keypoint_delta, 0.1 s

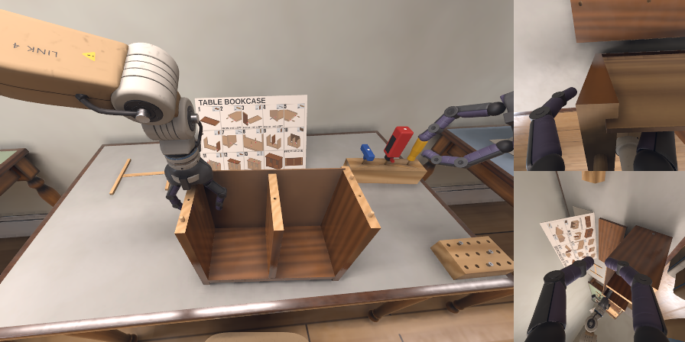R 326 229 309, -43 74 52, 0 58 -82, 16, tips 0 -16 146, 0 16 147. L -136 400 293, 1 100 1, 100 -1 3, 69, tips 0 43 146, 0 -43 146. Base. Head 0 44. Camera 587, 0 69 72, 100 0 0

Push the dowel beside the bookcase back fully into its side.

R500500501500498504500503497i500500500 L500501502504500499495500499t500501500i500500500 B500500500
